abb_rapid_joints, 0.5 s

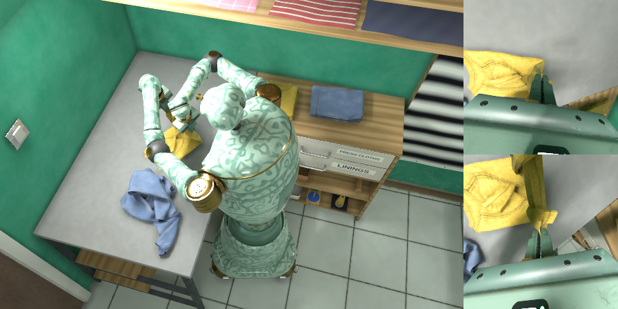R joints 100 20 -87 120 -136 133 63, 373 -79 146, 0 -22 -98, -21 -95 21, 4. L joints 80 -15 -48 58 103 -133 -86, 534 -118 147, -5 -22 -97, -22 -95 23, 3. Torso joints 259. Base. Camera -306 687 1501, 28 -46 -84, -87 -50 -2
T_ROB_R: MoveAbsJ [100.3,20.2,-87.0,119.6,-136.1,133.1,63.1], vmax, fine, tool0;
T_ROB_R: g_MoveTo 4.3;
T_ROB_L: MoveAbsJ [80.3,-15.1,-48.1,58.3,102.7,-132.7,-85.6], vmax, fine, tool0;
T_ROB_L: g_MoveTo 2.5;
Set_torso [259.2];
Set_base [0.0,0.0,0.0];

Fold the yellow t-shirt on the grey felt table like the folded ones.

T_ROB_R: MoveAbsJ [99.4,8.9,-93.0,107.4,-138.0,132.9,62.5], vmax, fine, tool0;
T_ROB_R: g_MoveTo 5.5;
T_ROB_L: MoveAbsJ [74.9,-6.4,-48.2,65.2,103.1,-126.1,-92.7], vmax, fine, tool0;
T_ROB_L: g_MoveTo 1.6;
